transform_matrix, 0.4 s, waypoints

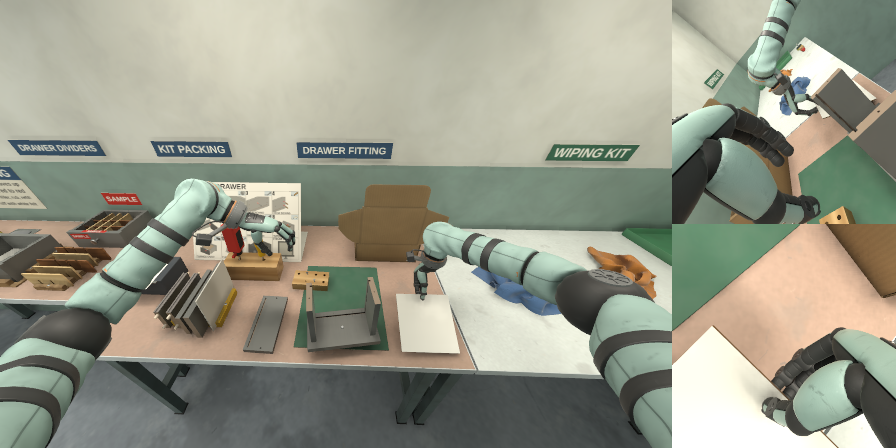R 543 -234 71, -62 0 -78, 78 0 -62, 2, tips 13 33 103, 18 48 104, 3 47 105. L 532 158 255, 3 -26 -96, -13 95 -27, 40, tips 13 -13 104, 17 -66 105, 4 -65 105. Base. Camera 127 4 632, 81 3 -59, 3 -100 0
right matrix: 0.003 0.784 -0.621 0.543 1.000 -0.002 0.003 -0.234 0.001 -0.621 -0.784 0.071; gripper: 0.002; thumb: 0.013 0.033 0.103; index: 0.018 0.048 0.104; middle: 0.003 0.047 0.105
left matrix: -0.991 -0.132 0.031 0.532 -0.136 0.955 -0.264 0.158 0.005 -0.266 -0.964 0.255; gripper: 0.040; thumb: 0.013 -0.013 0.104; index: 0.017 -0.066 0.105; middle: 0.004 -0.065 0.105
base: 0.000 0.000 0.000

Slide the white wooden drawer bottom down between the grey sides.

right matrix: 0.001 0.876 -0.483 0.538 1.000 0.001 0.005 -0.235 0.005 -0.483 -0.876 0.115; gripper: 0.000; thumb: 0.013 0.036 0.102; index: 0.018 0.046 0.104; middle: 0.003 0.044 0.104
left matrix: -0.991 -0.132 0.031 0.531 -0.136 0.955 -0.264 0.157 0.005 -0.266 -0.964 0.255; middle: 0.004 -0.066 0.105
